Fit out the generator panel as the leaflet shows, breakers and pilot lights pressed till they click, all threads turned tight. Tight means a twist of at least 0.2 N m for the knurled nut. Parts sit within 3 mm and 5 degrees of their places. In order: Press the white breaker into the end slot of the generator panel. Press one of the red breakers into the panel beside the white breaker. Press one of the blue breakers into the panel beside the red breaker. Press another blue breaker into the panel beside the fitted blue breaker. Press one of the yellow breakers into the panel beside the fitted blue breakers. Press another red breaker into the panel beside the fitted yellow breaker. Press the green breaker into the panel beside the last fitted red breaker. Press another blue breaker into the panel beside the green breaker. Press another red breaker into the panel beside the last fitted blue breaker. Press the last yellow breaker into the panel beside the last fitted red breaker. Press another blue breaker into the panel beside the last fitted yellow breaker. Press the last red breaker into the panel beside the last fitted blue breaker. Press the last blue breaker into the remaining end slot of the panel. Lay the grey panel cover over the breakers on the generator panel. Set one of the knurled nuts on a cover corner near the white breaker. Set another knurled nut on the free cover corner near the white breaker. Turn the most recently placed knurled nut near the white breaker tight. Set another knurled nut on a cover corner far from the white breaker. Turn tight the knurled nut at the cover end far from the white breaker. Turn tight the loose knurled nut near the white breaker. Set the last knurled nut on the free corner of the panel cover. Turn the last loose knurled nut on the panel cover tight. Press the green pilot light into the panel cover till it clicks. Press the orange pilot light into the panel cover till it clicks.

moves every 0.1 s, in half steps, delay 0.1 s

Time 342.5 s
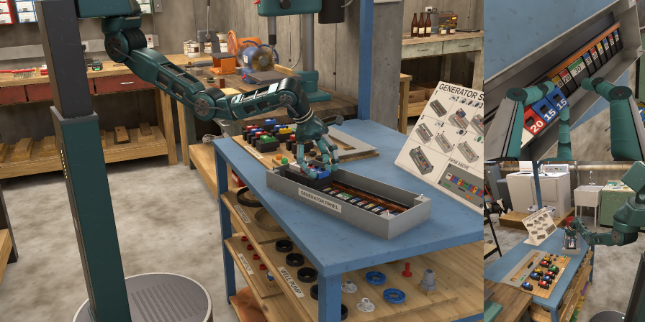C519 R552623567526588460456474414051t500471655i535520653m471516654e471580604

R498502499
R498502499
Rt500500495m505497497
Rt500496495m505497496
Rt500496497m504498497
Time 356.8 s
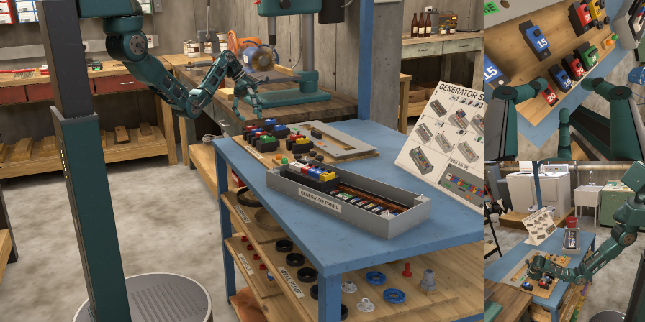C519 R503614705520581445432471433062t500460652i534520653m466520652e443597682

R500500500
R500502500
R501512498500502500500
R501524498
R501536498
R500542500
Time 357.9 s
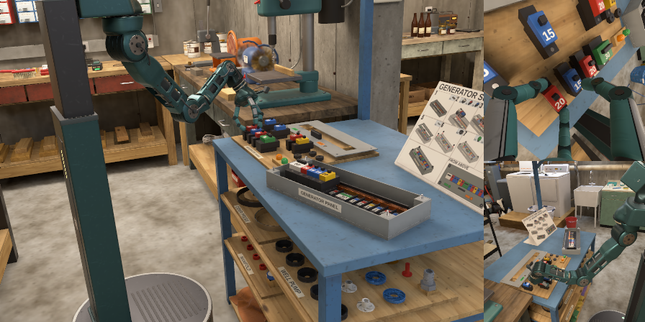C519 R503625705519581445431471434062t500460652i534520653m466520652e441600679

Rt500509500m509495500
Rt500510500
Rt500508500
Rt500505500
Rt500507499m505497499
Rt500510499m507496499
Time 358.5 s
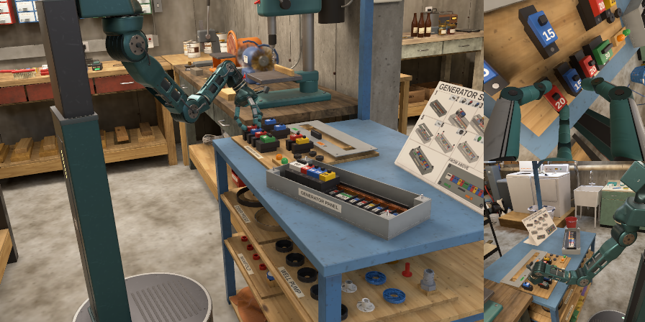C519 R503624705519581445431471434052t500468653i534520653m472516653e441600679

Rt500511498m510494499
Rt500511496m512493497
Rt500511495m514492495
Rt500511494m516491494
hold
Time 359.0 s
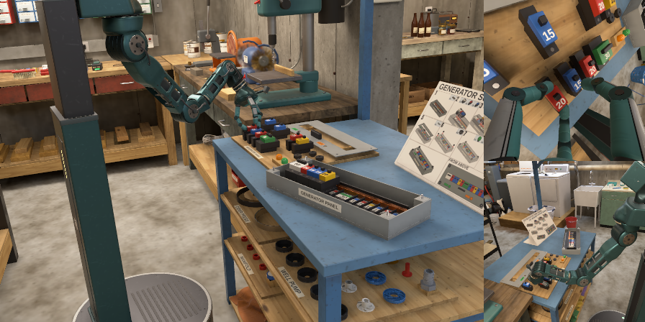C519 R503624705519581445431471434051t500470653i534520653m472516654e441600679

hold
R500472500
R500440500
R502400501504500495500
R504378493505500491500
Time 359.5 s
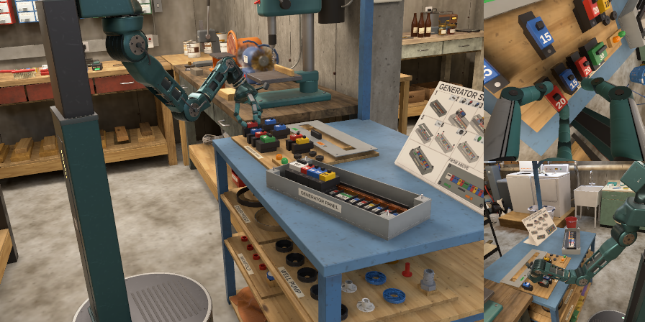C519 R503617705519581445431471433051t500470652i534520653m473516654e443597682

R515390457505498491500
R531422413503496490500
R545462382500496492500
R551486369498496493500
R550498365497494497500
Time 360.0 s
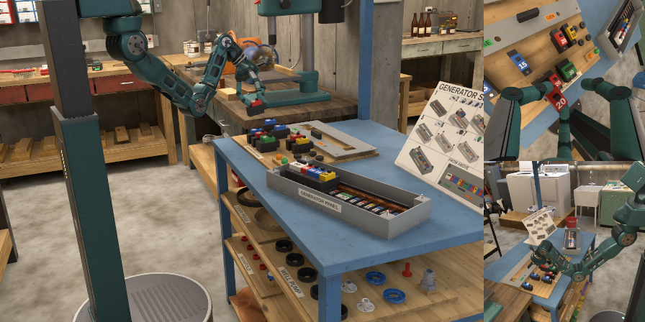C519 R510596686528581449431480430051t500470652i534520653m473516654e451597674

R549500367496494499500
R549500367494492498500
R552500365494492498500
R552500365496492501500
R552500365496492501500
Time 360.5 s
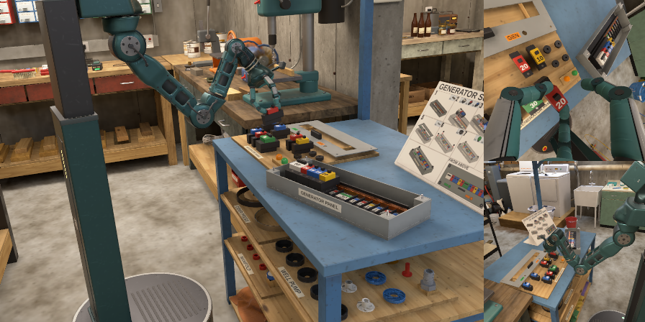C519 R524596651533579448436478427051t500470652i534520653m473516654e458601653

R550498365495492503500
R550498365497492503500
R552498365497490503500
R552500365497490503500
R549498367499490504500
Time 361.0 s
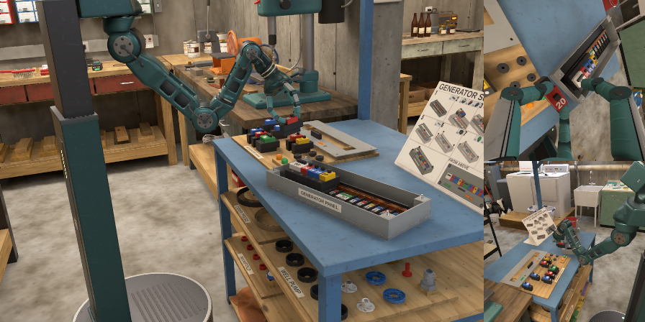C519 R537596616534578448443474422051t500470652i534520653m473516654e465596632

R549498367499492504500
R550498365499492502500
R552498365501492502500
R552498365501492502500
R551502369501494504500
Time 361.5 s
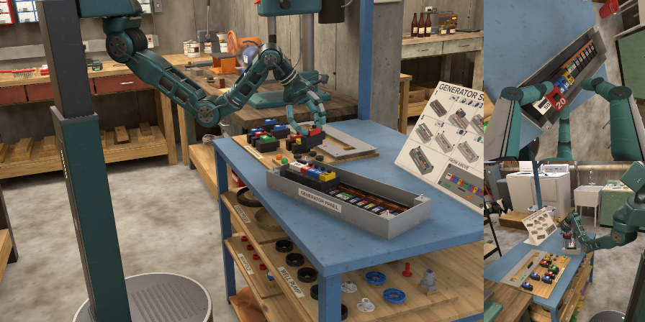C519 R551596580535580451449472419051t500470652i534520653m473516654e472582611

R544518386499494502500
R538532403499496502500
R525554432
R512576468500498500500
R503584497502498501500
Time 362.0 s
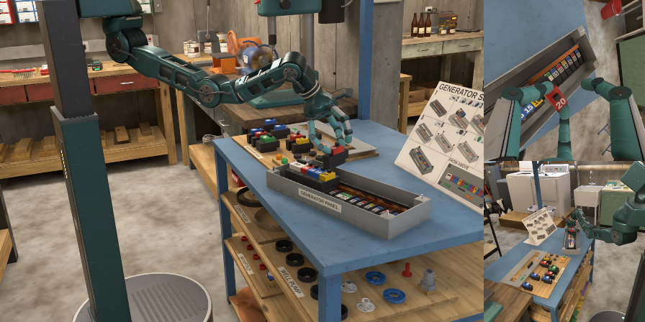C519 R560605555534581452453471417051t500470652i534520653m473516654e475568599

R501568504
R501540504
hold
hold
hold
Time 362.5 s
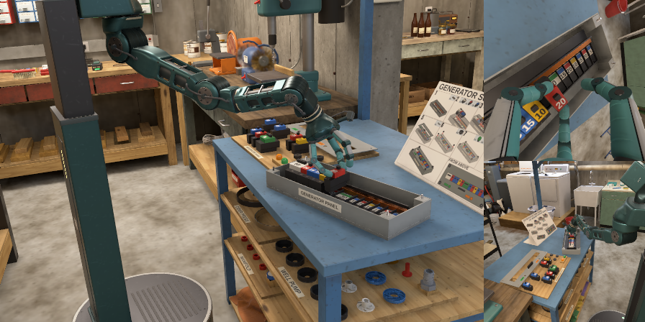C519 R560617555535581453453471416051t500470652i534520653m473516654e474570599

hold
R495506511497498503500
R492512519496498507500
R493518517
R498518508498500501500
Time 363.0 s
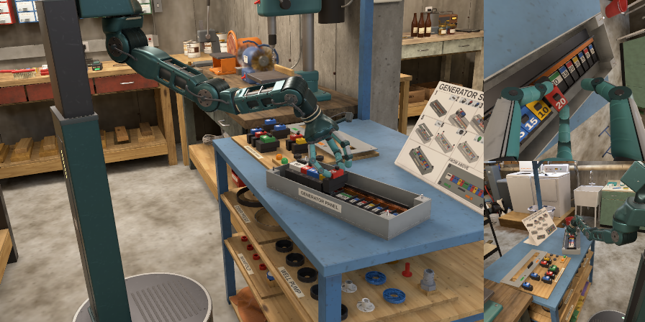C519 R559619557533581452455469416051t500470652i534520653m473516654e474572601

R498524501
R500524500
R500524500
R498530501
R497536503t500500502m503498498
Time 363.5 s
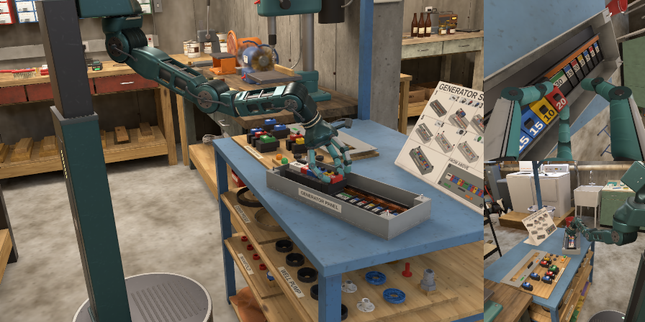C519 R559623557533580451455468417050t500471651i534520653m473516653e474573602

R499538502m505497497
R499526502t500501503m506496497
R498514499t500500503m510494497
R498506499t500499503m513493497
R498498499t500498502m514492497
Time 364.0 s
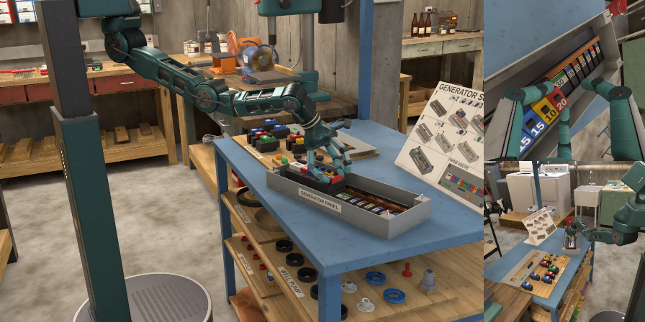C519 R559623558534581451455468416051t500471654i534520653m471517653e474573601

R498498499
hold
Rt500503495m504498498
Rt500500495m505497496
Rt500499497m504498497
